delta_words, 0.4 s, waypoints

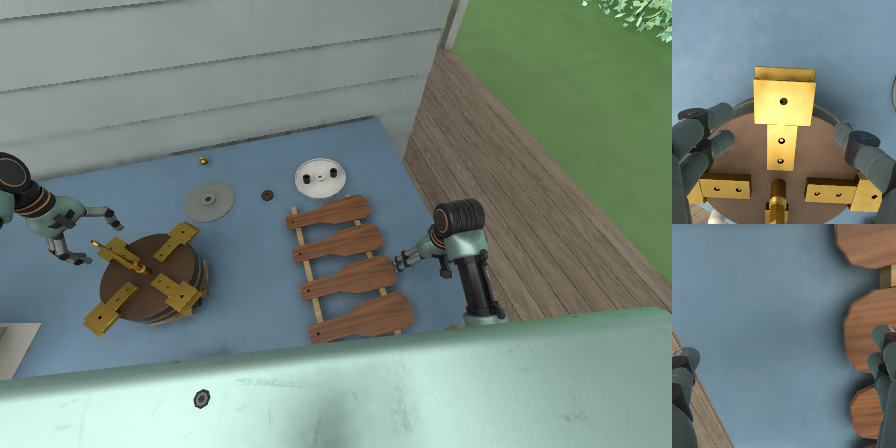R 237 670 266, 0 100 0, -99 0 -10, 126, tips 0 -75 146, 12 74 147, -12 74 147. L -564 567 280, 2 100 -2, 49 1 87, 76, tips 0 47 145, 12 -46 146, -12 -46 147. Base. Camera 750, 0 87 50, 100 0 0

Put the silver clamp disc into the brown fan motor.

R right 0 L right 0 tipaway 0 open 23t500515503i500486502m500486502 B500500500
